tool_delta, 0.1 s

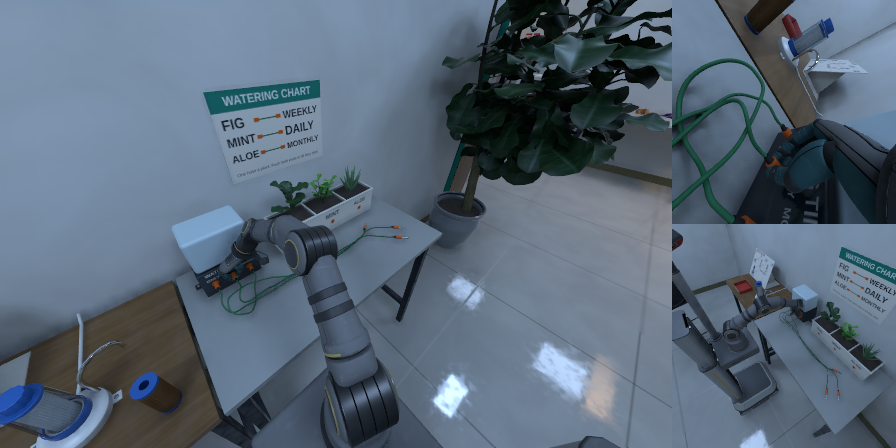R -356 630 489, -16 96 22, -82 0 -57, 9, tips 16 27 104, 19 48 106, 3 49 104. Base. Camera 688, 0 63 77, 100 0 0

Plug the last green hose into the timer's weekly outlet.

R500498500500499501491t501530485i497478489m501491496 B500500500
